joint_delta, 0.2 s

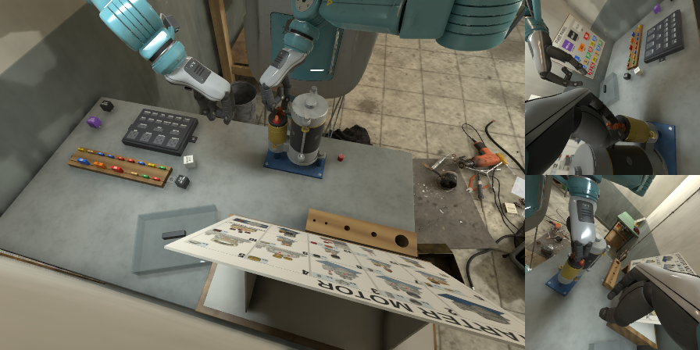R joints 111 44 -95 95 121 -63 -37, 494 -124 262, 0 0 -100, 11 99 0, 10, tips 15 29 124, 16 64 125, 6 44 74. L joints 111 14 -99 130 57 -82 78, 373 -17 200, 14 19 -97, -77 64 1, 3, tips 15 -35 124, 16 -62 124, 6 -44 67. Torso joints 289. Base. Camera 847 83 668, -49 -16 -85, -26 97 -4

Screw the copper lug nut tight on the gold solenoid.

R502501501500501499500501t500500500i500500500m500500500 L498381493462517290812497t501492498i500504499m500500505 T499 B500500500
